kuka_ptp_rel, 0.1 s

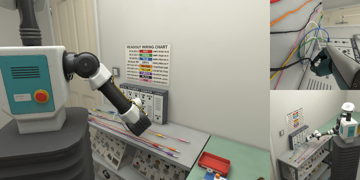R joints -11 37 99 21 -33 -38, 454 -471 66, 41 -55 -73, 80 60 -1, 1, tips 15 35 125, 16 57 126, 6 45 62, -10 43 56, -22 42 51. Torso joints 421. Base. Camera -669 -258 595, 95 -17 -28, -18 -98 -2

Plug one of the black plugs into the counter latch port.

PTP_REL {A1 0.76, A2 0.46, A3 -1.11, A4 3.86, A5 0.43, A6 -3.93}
GRIP(0.0)
